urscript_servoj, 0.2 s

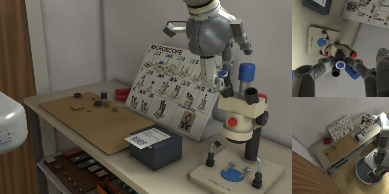R joints 14 13 -34 117 40 48 -108, 530 -306 292, 55 3 -84, 82 20 54, 22, tips 0 -24 175, 30 102 174, 0 21 178, -30 98 176. Torso joints 734. Base. Camera -58 -649 473, 66 67 -34, 71 -70 1
servoj([0.2404, 0.2251, -0.5971, 2.0378, 0.6944, 0.8406, -1.8803])
rq_move(218)
set_thumb([0.000, -0.024, 0.175])
set_index([0.030, 0.102, 0.174])
set_middle([0.000, 0.021, 0.178])
set_ring([-0.030, 0.098, 0.176])
set_torso([0.734])
set_base([0.000, 0.000, 0.0000])

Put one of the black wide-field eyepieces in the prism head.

servoj([0.2432, 0.2353, -0.5917, 2.0373, 0.7109, 0.8345, -1.8898])
rq_move(242)
set_thumb([0.000, -0.009, 0.170])
set_index([0.030, 0.108, 0.170])
set_middle([0.000, -0.001, 0.169])
